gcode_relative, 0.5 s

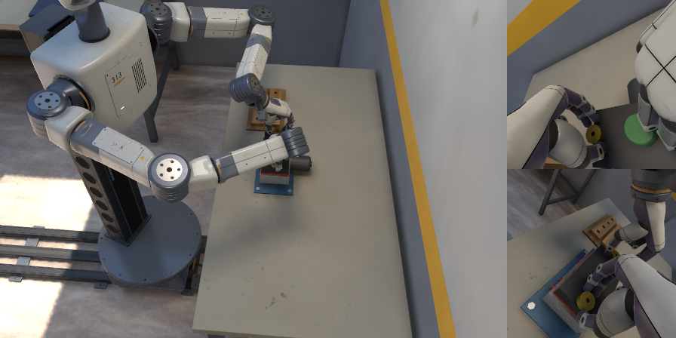R 545 97 105, 0 1 -100, -58 81 1, 27, tips 14 25 124, 23 67 125, 6 67 125, -10 41 60, -22 40 54. L 497 218 105, 1 -1 -100, -71 -71 0, 28, tips 15 -25 124, 23 -68 125, 7 -68 125, -10 -41 65, -22 -40 58. Base. Camera 877 -721 1144, -28 57 -77, 89 45 0

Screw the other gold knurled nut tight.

T1 G91 G1 X0.0 Y0.0 Z0.0 A-0.1 B-0.1 C0.0 S25.4
T1 M100 (thumb) -0.1 2.4 0.0
T1 M100 (index) 0.6 -1.4 -0.2
T1 M100 (middle) 0.0 -2.0 1.0
T1 M100 (ring) 0.2 -0.2 4.3
T1 M100 (little) 0.3 -1.4 5.0
T2 G91 G1 X0.1 Y-0.1 Z0.3 A0.0 B0.1 C0.0 S26.2
T2 M100 (thumb) 0.0 -1.9 0.0
T2 M100 (index) -0.5 1.6 0.0
T2 M100 (middle) 0.0 2.0 0.0
T2 M100 (ring) 0.0 0.1 1.1
T2 M100 (little) 0.2 0.6 1.0
